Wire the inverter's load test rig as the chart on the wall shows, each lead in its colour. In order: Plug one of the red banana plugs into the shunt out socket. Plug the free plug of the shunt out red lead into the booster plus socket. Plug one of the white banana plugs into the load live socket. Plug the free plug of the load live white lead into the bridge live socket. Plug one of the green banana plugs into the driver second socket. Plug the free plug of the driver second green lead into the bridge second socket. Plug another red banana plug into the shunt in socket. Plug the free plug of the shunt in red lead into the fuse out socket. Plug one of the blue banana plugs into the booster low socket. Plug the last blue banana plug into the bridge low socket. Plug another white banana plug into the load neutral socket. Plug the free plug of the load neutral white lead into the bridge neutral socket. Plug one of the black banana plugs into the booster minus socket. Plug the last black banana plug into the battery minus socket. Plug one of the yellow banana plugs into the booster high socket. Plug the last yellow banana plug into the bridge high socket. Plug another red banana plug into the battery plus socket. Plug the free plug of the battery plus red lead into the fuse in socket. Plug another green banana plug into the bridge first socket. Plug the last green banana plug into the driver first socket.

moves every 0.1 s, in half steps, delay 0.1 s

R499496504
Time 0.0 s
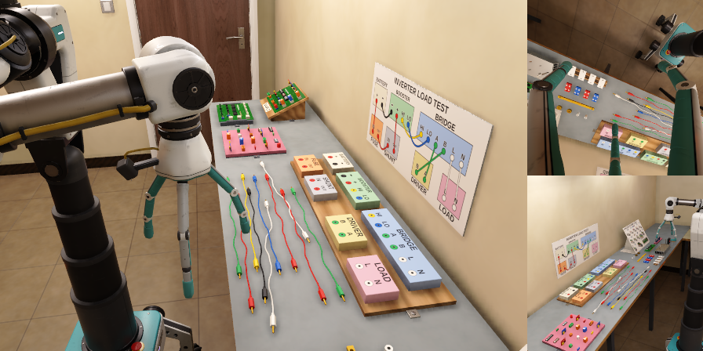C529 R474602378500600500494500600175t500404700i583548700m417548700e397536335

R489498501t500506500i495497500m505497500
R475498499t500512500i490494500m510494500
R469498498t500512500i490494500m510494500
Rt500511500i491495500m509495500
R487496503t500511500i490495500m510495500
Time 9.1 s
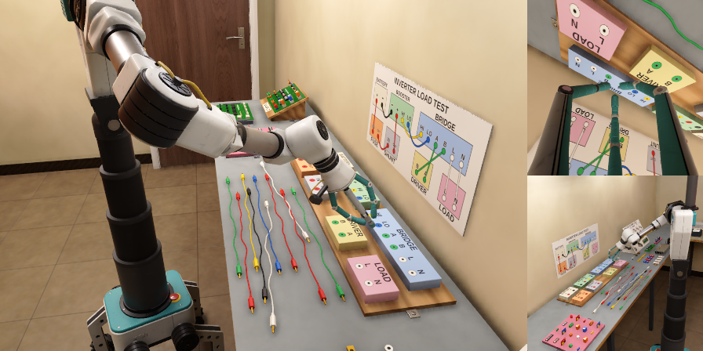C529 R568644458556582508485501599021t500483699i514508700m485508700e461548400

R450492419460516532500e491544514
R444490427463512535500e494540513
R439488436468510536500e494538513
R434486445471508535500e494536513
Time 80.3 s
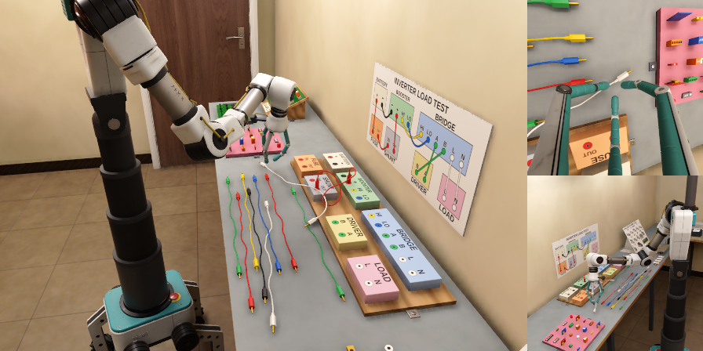C529 R506662588484595525546485587026t500481699i517510700m483510700e463605497

hold
R496500502
hold
hold
Rt500502500i496498499m503498499
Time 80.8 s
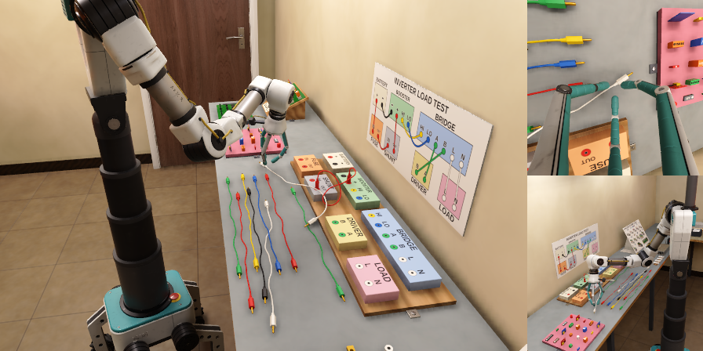C529 R505664589483595526546485587026t500481699i517510700m483510700e462606498

Rt500510497i485491495m514492495
Rt500502500i496497499m504498499
Rt500499501i503502501m497502501
Rt500495502
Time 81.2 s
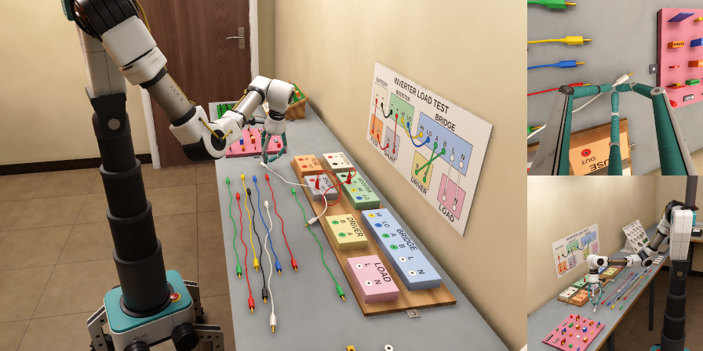C529 R505664589484595526546485587010t500486698i508505697m491505697e462606497

hold
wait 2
R492502509
R489508517
R482514524
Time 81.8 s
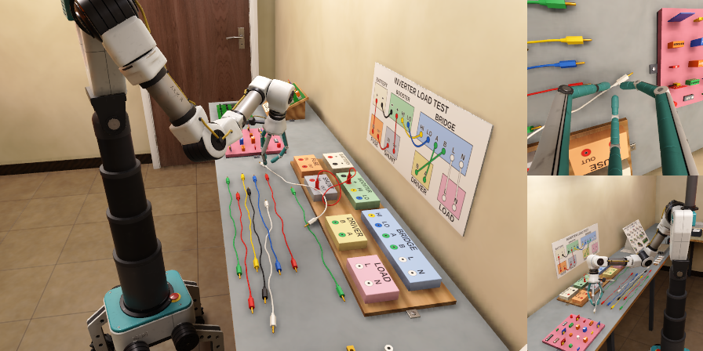C529 R505664589484595526546485587022t500482699i515509699m485509699e462606498

R481518529500498500500
R482522524
R486522520
R490520512
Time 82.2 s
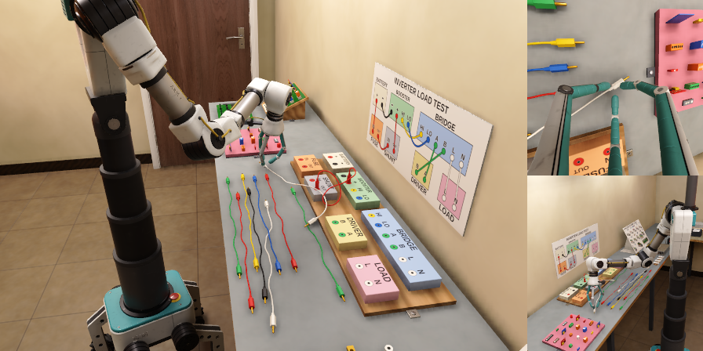C529 R503667593483595525546485587022t500482699i515509699m485509699e461606500

R492516506
R496514502
R496512502
R493510505
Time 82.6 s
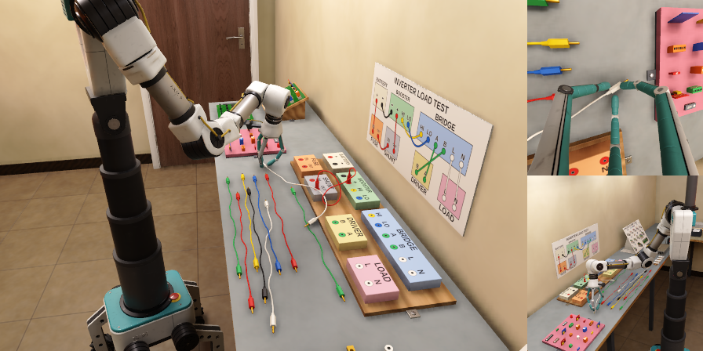C529 R502670594483595525546485588022t500482699i515509699m485509699e460606501

R491508511
hold
R494504508
R495504503i500500501
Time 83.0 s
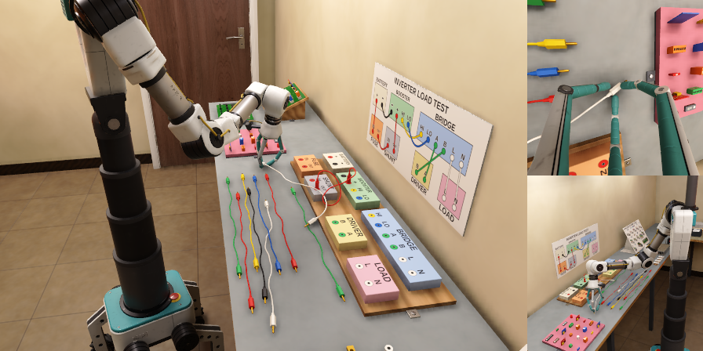C529 R501671595483595526546484588022t500483699i515509699m485509699e460606502

hold
hold
R496508502511500509500t500504500i502501501m503498500
R497510500523500516500
R497512500530500520500t500504501i502501501m503498501
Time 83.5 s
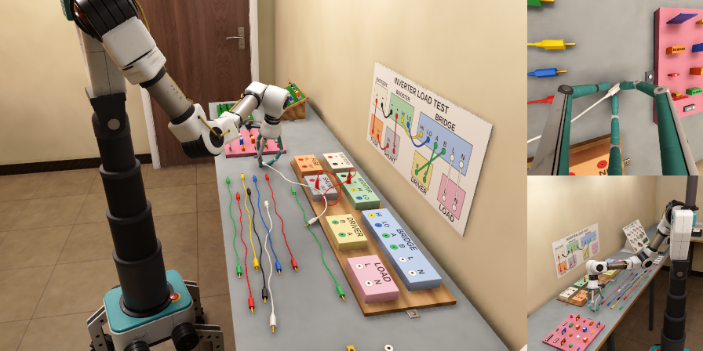C529 R501671596482595526546484588020t500484699i514508699m485509699e460606502

R497512497532500521500t500504501m503498501
R496510502524500515500t500499501i499500500m499500501
Rt500505498i489494497m508494497
Rt500512495i480489492m517488492
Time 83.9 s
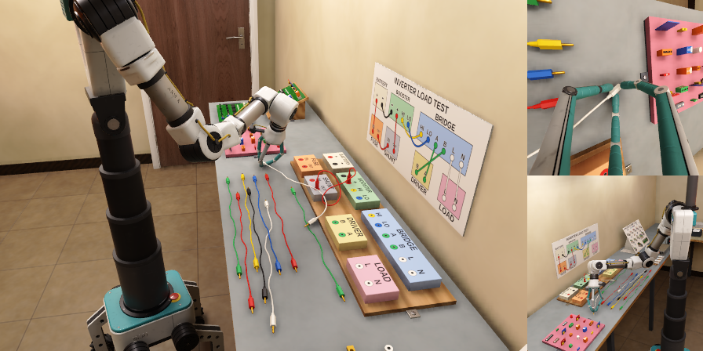C529 R500671596473587540548476584016t500489699i516509700m489508699e459607498

Rt500518492i475486488m524484488
R496502502i478487490
R494494501m522485489
R494484501t500515494
